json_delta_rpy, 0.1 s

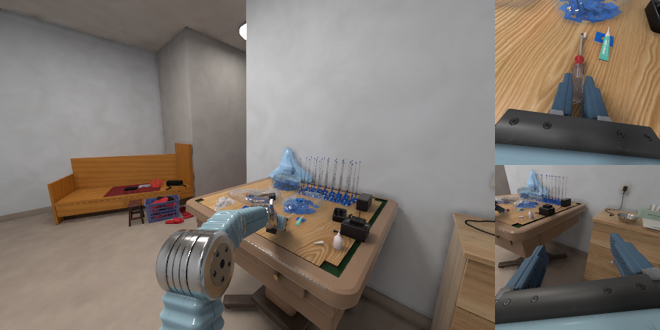R 316 -256 170, 90 44 -7, 44 -86 26, 94. L 637 472 29, 81 22 -55, 26 -97 0, 18. Camera 37 66 420, 69 70 -18, 71 -70 0

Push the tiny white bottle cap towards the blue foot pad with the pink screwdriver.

{"left": {"position": {"x": -0.7, "y": 0.8, "z": 5.0}, "grip": 0.00}}
